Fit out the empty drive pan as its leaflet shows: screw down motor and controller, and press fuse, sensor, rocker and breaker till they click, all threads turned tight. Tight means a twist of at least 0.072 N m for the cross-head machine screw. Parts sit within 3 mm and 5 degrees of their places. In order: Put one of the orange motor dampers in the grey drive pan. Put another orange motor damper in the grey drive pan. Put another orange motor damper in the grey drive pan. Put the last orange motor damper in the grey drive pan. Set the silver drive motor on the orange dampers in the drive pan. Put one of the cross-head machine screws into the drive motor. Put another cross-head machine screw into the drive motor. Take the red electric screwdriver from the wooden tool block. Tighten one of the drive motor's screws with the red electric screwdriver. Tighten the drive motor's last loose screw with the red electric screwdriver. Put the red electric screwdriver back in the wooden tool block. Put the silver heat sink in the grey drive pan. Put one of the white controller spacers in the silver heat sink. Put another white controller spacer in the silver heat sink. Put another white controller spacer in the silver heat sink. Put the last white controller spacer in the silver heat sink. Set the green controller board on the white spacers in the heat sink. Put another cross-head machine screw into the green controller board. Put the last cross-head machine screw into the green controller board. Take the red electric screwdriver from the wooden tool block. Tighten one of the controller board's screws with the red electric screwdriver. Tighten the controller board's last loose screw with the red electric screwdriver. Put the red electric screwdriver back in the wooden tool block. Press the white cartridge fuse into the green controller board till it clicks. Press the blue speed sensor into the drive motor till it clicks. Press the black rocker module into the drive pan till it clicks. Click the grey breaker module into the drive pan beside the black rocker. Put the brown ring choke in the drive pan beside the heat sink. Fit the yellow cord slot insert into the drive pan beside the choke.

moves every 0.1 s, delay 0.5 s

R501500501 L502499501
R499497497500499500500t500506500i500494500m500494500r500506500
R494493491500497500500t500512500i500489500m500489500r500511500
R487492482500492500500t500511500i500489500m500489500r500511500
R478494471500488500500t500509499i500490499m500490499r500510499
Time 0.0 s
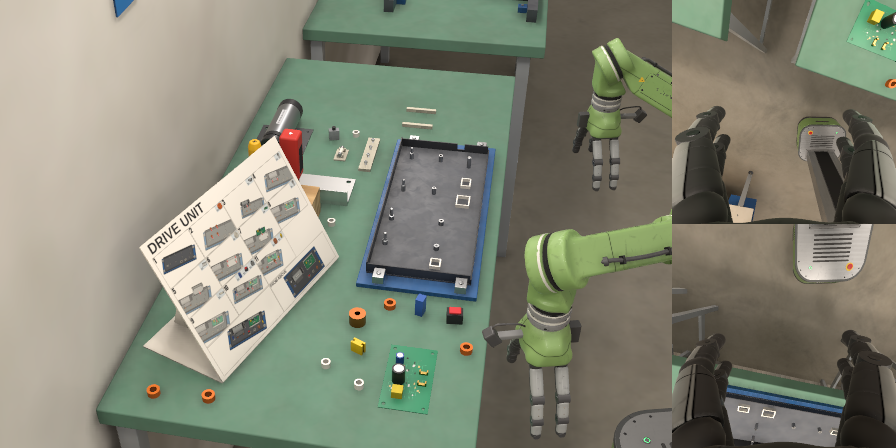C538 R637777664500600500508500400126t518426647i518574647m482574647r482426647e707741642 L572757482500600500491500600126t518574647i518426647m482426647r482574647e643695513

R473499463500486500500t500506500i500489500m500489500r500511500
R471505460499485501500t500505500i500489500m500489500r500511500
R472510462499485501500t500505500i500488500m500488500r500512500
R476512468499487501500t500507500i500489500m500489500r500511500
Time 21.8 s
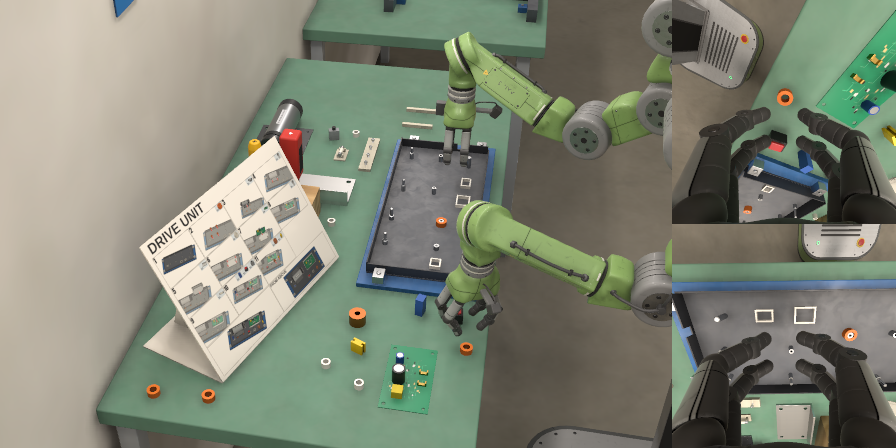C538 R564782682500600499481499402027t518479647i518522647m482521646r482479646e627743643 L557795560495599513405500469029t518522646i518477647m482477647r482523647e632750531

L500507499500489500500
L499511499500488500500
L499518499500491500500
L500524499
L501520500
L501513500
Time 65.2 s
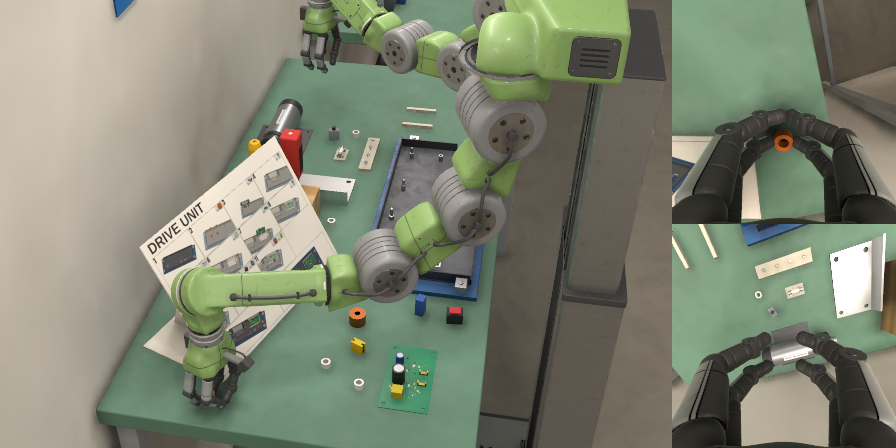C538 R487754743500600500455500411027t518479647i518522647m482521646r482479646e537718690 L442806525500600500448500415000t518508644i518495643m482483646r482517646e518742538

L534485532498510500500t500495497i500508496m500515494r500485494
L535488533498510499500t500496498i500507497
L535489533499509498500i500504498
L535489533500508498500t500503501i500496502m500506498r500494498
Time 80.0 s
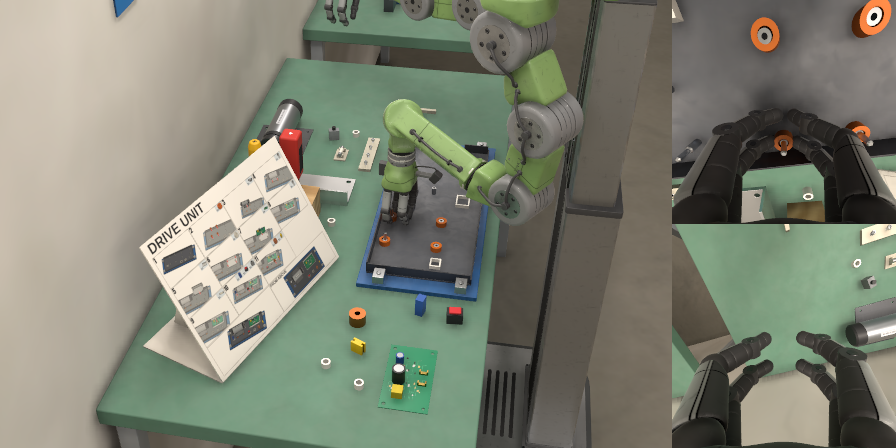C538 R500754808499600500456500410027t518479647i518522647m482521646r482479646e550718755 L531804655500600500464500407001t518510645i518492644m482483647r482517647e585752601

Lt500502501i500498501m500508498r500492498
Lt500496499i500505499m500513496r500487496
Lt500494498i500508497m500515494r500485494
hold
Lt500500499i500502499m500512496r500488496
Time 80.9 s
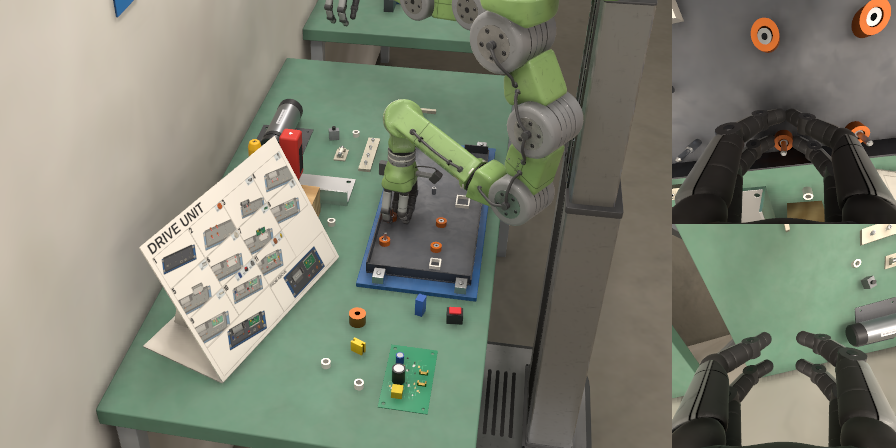C538 R500754808500600500456500410027t518479647i518522647m482521646r482479646e550718755 L531804655500600500464500407000t518508644i518495643m482483647r482516646e585752601

Lt500503501r500505500
Lm500496500
Lm500499500r500501500
Lt500501500r500499500
Lm500501500
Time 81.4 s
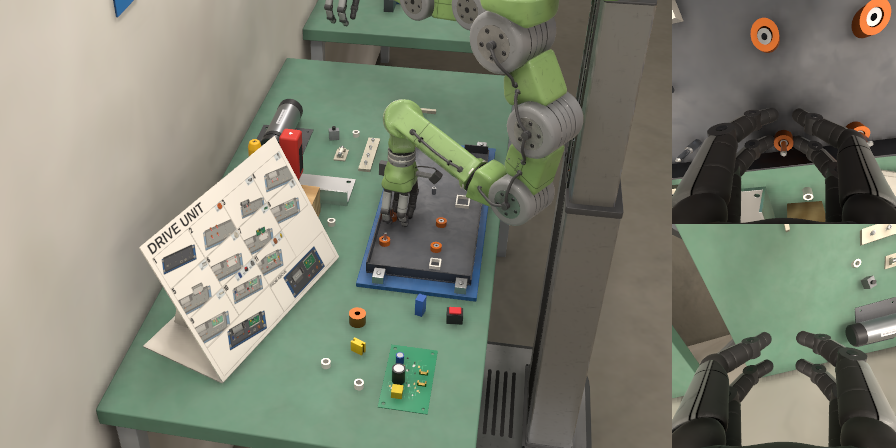C538 R500754808499600500456500410027t518479647i518522647m482521646r482479646e550718755 L531804655500600500464500407022t518520646i518481646m482481646r482519646e585752601

Rt500499500i500501500m500501500r500499500
R498497494500496500500t500493500i500506500m500507500r500493500 L501496499
R494496488500490500500t500488500i500512500m500512500r500488500 L501490499i500498500
R487498477500482500500t500484500i500516500m500516500r500484500 L501483499i500499500
R481501467500474500500t500483500i500518500m500518500r500482500 L501478498
R476506461500468500500t500487500i500514500m500514500r500486500 L500480499i500501500
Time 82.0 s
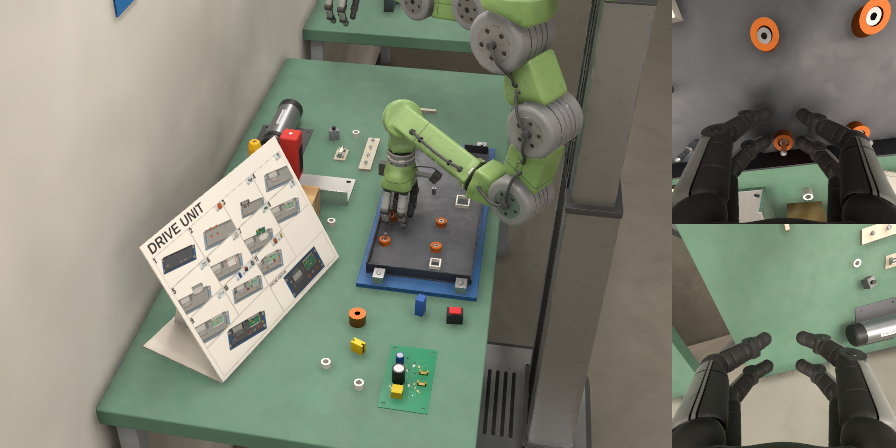C538 R500754808499600500456500410027t518479647i518522647m482522646r482479646e550718755 L531804655500600500464500407026t518521646i518479646m482478646r482522646e585752601

R474512458500466500500 L500486499
R474517458500466500500 L500493499
R474520458500465500500
R474521459500465500500 L501499499
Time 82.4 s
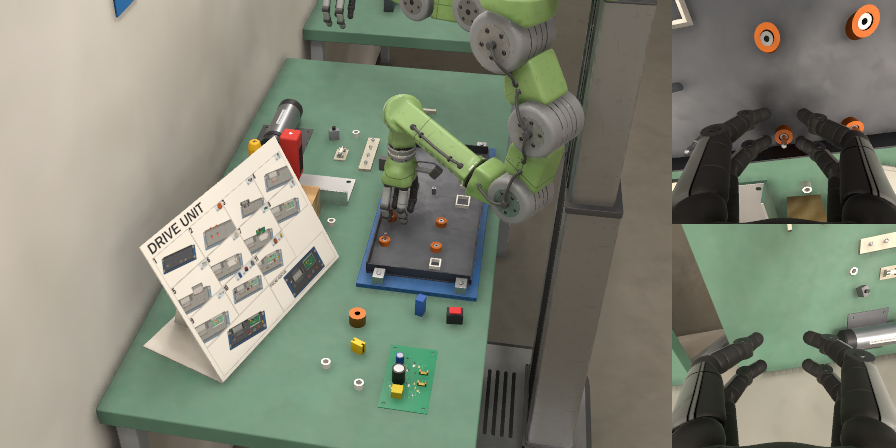C538 R496754801500600499475499403054t518464647i518535647m482535646r482465647e548717750 L531799655500600500464500407028t518522646i518478646m482478646r482522646e585751601

R475521459500466501500
R475522459500467501500
R476524460500467501500
R476526461500468501500
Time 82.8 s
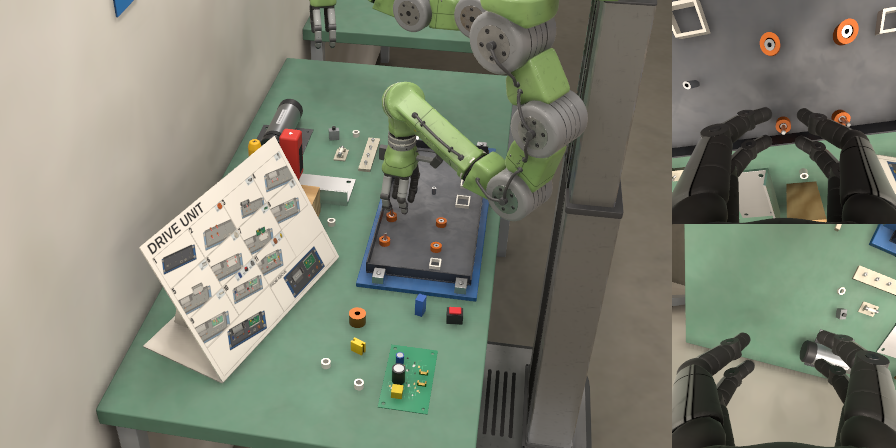C538 R484760784500600500526500404075t518454647i518546647m482545646r482455647e544721741 L531794655500600500464500407027t518522646i518479646m482478646r482522646e584750602

R476527462500469501500
R479526466500472501500
R483525471500476501500
R488520480500483501500
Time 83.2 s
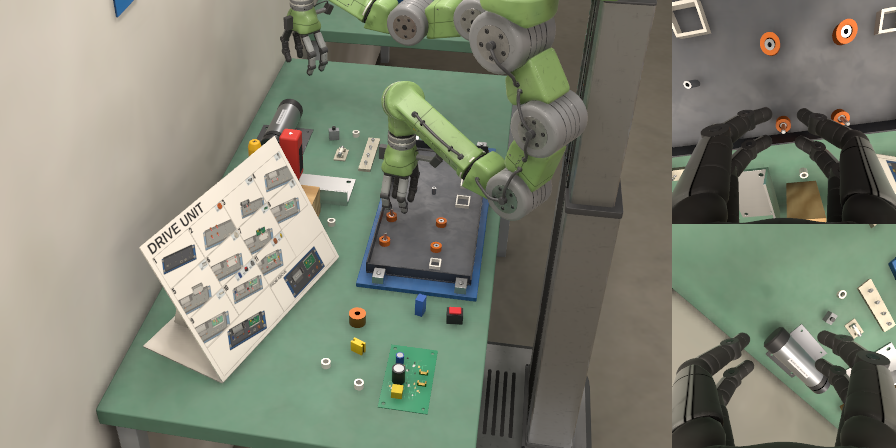C538 R473770766501600500571499429076t518454647i518546647m482546646r482454647e540724733 L531793655500600500464500407027t518522646i518479646m482478646r482522646e584750602

R493514488500490501500
R497507494500495501500
hold
hold
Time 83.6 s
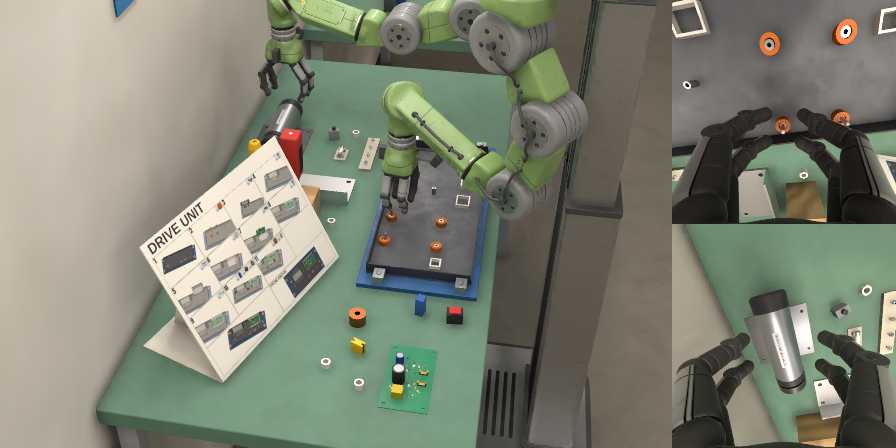C538 R462782751501600500595499467076t518454647i518546647m482546646r482454647e535726726 L531794655500600500464500407027t518522646i518479646m482478646r482522646e584750602

hold
hold
hold
hold
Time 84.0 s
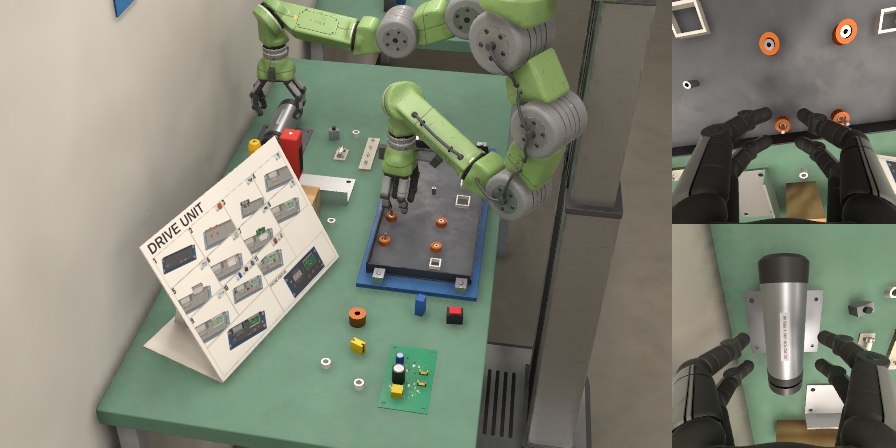C538 R459787746501600500598499482076t518454647i518546647m482546646r482454647e533726725 L531793655500600500464500407027t518522646i518479646m482478646r482522646e584750602

L501500501
hold
hold
hold
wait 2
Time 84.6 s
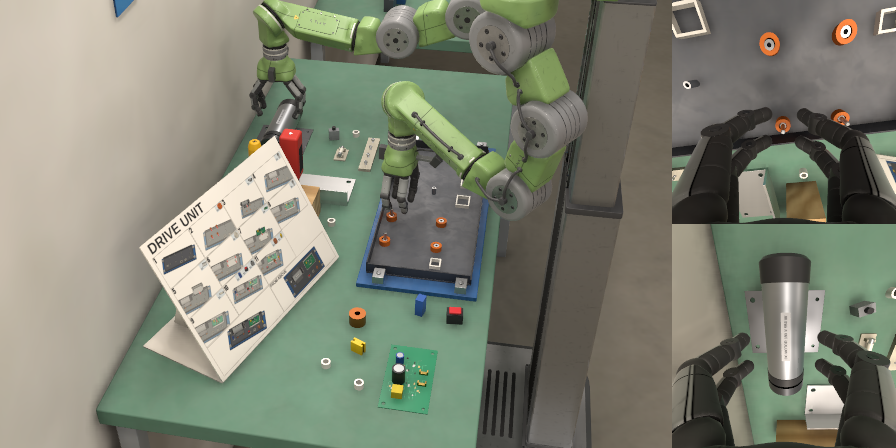C538 R459787746500600500598500481076t518454647i518546647m482546646r482454647e534726725 L531794655500600500464500407027t518522646i518479646m482478646r482522646e584750602

hold
R503509500500501500500e501509500 Le499505502
R504519501500502501500
R504525501
R502525501
R501522499500500500500
R501514499
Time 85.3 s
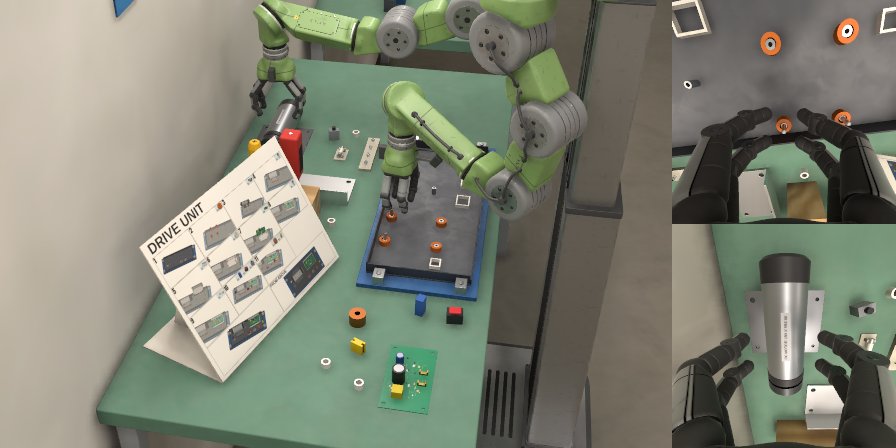C538 R459788746500600500598500481076t518454647i518546647m482546646r482454647e534727725 L531794655500600500464500407027t518522646i518479646m482478646r482522646e584750602

R501506499
hold
hold
hold
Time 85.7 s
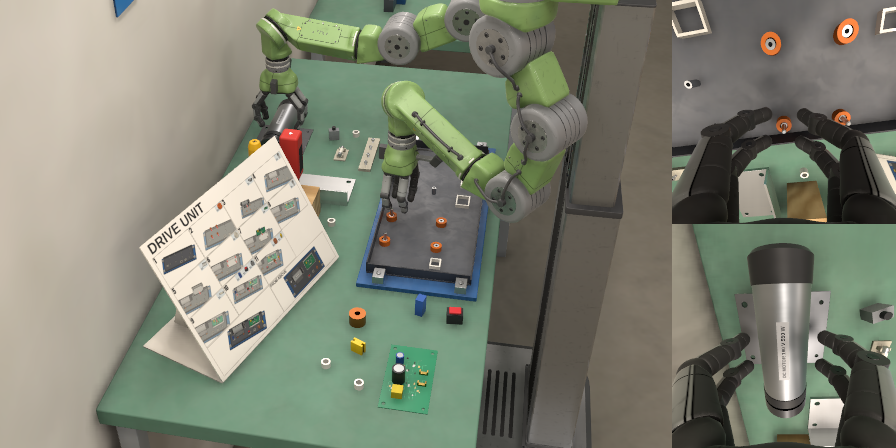C538 R460799747500600500598500480076t518454647i518546647m482546646r482454647e534730725 L531794655500600500464500407027t518522646i518479646m482478646r482522646e584751602

hold
Rt500505500i500495500m500494500r500506500
Rt500511500i500489500m500488500r500511500
Rt500512500i500488500m500488500r500512500
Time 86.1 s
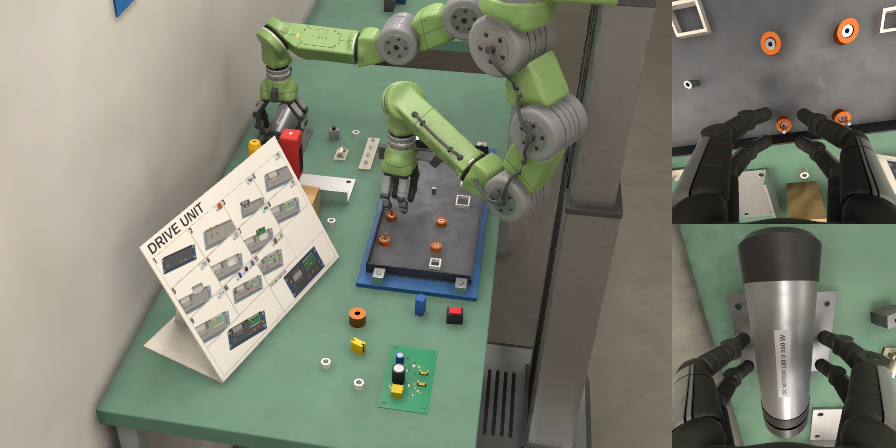C538 R460801746500600500598500480076t518454647i518546647m482546646r482454647e534730725 L531794655500600500464500407027t518522646i518479646m482478646r482522646e584751602

Rt500511500i500488500m500489500r500511500
Rt500512497i500482496m500481496r500519496
Rt500526492i500463487m500461487r500538487
Rt500538485i500448475m500448475r500552475
Ri500450477m500449476r500551476
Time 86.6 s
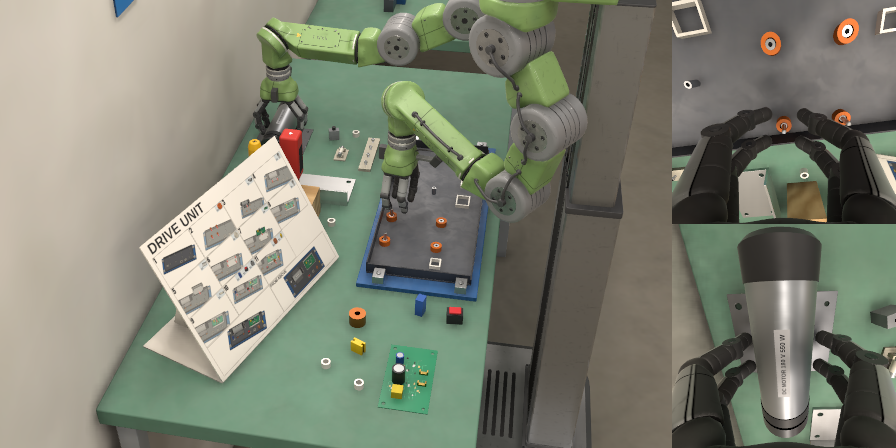C538 R460802746500600500598500480062t518461647i518539647m482539646r482461647e534730725 L531794655500600500464500407027t518522646i518479646m482478646r482522646e584751602

hold
Rt500536486r500550477
hold
hold
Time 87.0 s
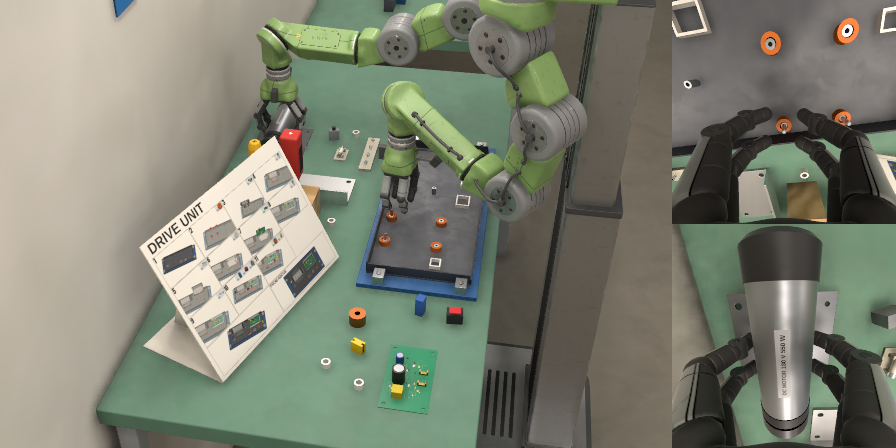C538 R460802746500600500598500480055t518464646i518536646m482536646r482464646e534730725 L531794655500600500464500407027t518522646i518479646m482478646r482522646e584751602

R502492500 L497494494500498500500
R502486500 L491489488500494500500
R501475500 L484488481500489500500
R501464498 L479489474500486501500
R508455493501499502500 L476492468500484501500
R520446486501498501500 L473496465499482500500
R531456479500498501500 L472500465499482500500
